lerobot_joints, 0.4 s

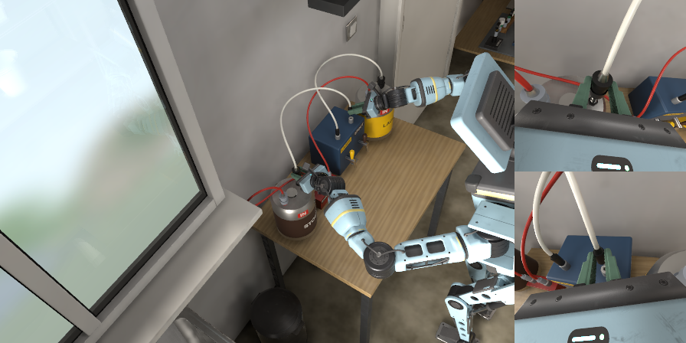R joints 102 33 -84 80 40 -40 50, 748 -148 1046, 84 26 -47, 30 -95 1, 16. L joints 99 46 -75 84 48 -38 39, 741 273 1084, 87 -21 -44, -22 -97 3, 31. Torso joints 455. Base. Camera 13 1133 2525, 47 -42 -78, -79 -59 -16
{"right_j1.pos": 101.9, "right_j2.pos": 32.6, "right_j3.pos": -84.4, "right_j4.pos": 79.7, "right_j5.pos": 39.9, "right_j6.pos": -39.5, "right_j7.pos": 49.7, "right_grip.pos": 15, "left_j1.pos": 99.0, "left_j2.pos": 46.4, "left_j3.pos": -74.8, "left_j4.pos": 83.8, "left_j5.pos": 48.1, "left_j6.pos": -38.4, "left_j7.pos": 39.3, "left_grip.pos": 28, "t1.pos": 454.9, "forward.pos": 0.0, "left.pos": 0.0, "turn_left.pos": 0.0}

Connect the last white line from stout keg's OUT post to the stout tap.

{"right_j1.pos": 101.3, "right_j2.pos": 33.0, "right_j3.pos": -84.2, "right_j4.pos": 80.4, "right_j5.pos": 38.8, "right_j6.pos": -39.4, "right_j7.pos": 50.3, "right_grip.pos": 0, "left_j1.pos": 98.3, "left_j2.pos": 46.9, "left_j3.pos": -75.3, "left_j4.pos": 84.3, "left_j5.pos": 46.3, "left_j6.pos": -37.2, "left_j7.pos": 40.9, "left_grip.pos": 0, "t1.pos": 453.9, "forward.pos": 0.0, "left.pos": 0.1, "turn_left.pos": 0.0}
